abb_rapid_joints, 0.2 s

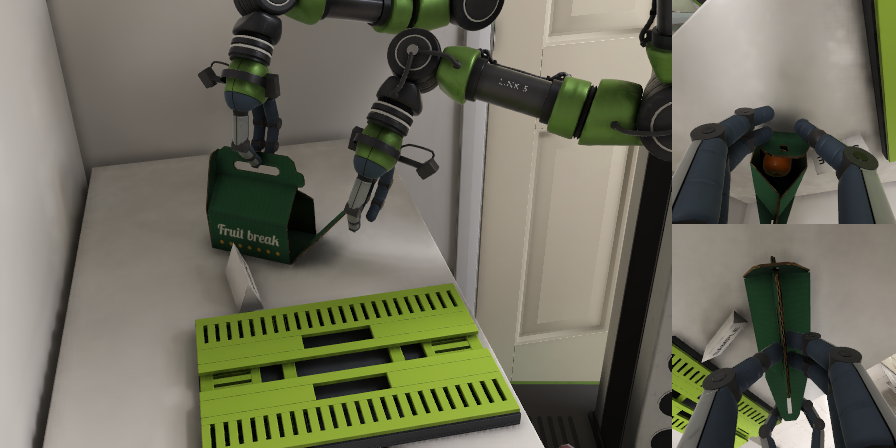R joints -30 26 79 23 -75 142, 571 112 152, -1 -3 -100, -37 -93 3, 0, tips 0 -8 144, 12 8 146, -12 8 146. L joints -20 -17 118 -39 -86 -89, 418 173 84, 24 -10 -96, 37 93 0, 20, tips 0 19 146, 12 -18 147, -12 -18 146. Torso joints 759. Base. Camera 377 1189 686, 7 -85 -52, -100 -5 -4
T_ROB_R: MoveAbsJ [-30.3,26.4,79.3,23.3,-75.1,142.0], vmax, fine, tool0;
T_ROB_R: g_MoveTo 0.0;
T_ROB_R: Set_thumb [0.0,-7.5,144.1];
T_ROB_R: Set_index [11.5,7.5,146.4];
T_ROB_R: Set_middle [-11.5,7.5,146.0];
T_ROB_L: MoveAbsJ [-19.7,-16.6,117.9,-39.4,-85.7,-88.8], vmax, fine, tool0;
T_ROB_L: g_MoveTo 20.1;
T_ROB_L: Set_thumb [0.0,19.1,145.5];
T_ROB_L: Set_index [11.5,-18.2,146.5];
T_ROB_L: Set_middle [-11.5,-18.1,146.5];
Set_torso [758.8];
Set_base [0.0,0.0,0.0];

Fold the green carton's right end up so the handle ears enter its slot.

T_ROB_R: MoveAbsJ [-30.3,26.4,79.0,23.3,-74.9,141.9], vmax, fine, tool0;
T_ROB_R: Set_thumb [0.0,10.4,134.3];
T_ROB_R: Set_index [11.5,-9.1,138.1];
T_ROB_R: Set_middle [-11.5,-7.3,139.0];
T_ROB_L: MoveAbsJ [-19.9,-10.8,115.3,-39.3,-88.4,-90.8], vmax, fine, tool0;
T_ROB_L: g_MoveTo 20.2;
T_ROB_L: Set_thumb [0.0,19.6,145.3];
T_ROB_L: Set_index [11.5,-17.7,145.9];
T_ROB_L: Set_middle [-11.5,-17.9,146.1];
